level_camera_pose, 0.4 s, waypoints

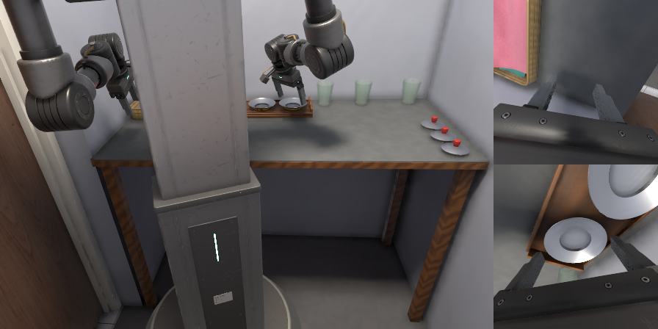R 151 452 1221, 26 94 22, -64 0 77, 110. L -394 379 1026, 3 94 34, -9 34 -94, 61. Base. Camera 511, -3 52 85, 100 5 0
R538613555526594522436500577110 L401595506503594534491534406061 B500500500

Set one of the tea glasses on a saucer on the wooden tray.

R545600553526592528427500568102
